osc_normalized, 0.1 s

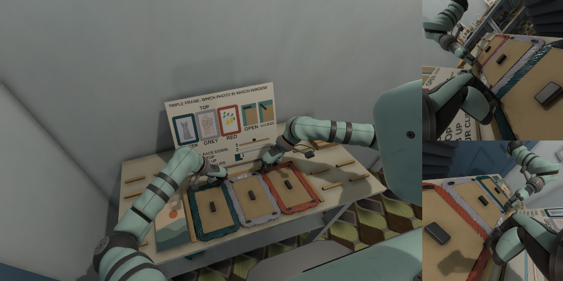R 461 -92 32, 0 0 -100, 0 100 0, 0, tips 18 37 68, 15 38 104, 5 36 63. L 462 104 28, 0 0 -100, 0 100 0, 0, tips 18 -37 67, 15 -37 104, 5 -37 63. Base. Camera 82 198 659, 69 -14 -71, -27 -96 -7

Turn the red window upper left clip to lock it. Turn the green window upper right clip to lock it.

[0.013, 0.072, 0.007, 0.000, 0.000, 0.000, 1.00, 0.000, 0.000, 0.000, 0.000, 0.000, 0.000, 0.000, 0.000, 0.000, 0.002, 0.003, 0.037, 0.000, 0.000, 0.000, 1.00, 0.000, 0.000, 0.000, 0.000, -0.018, 0.006, 0.000, 0.000, 0.000, 0.000, 0.000, 0.000]
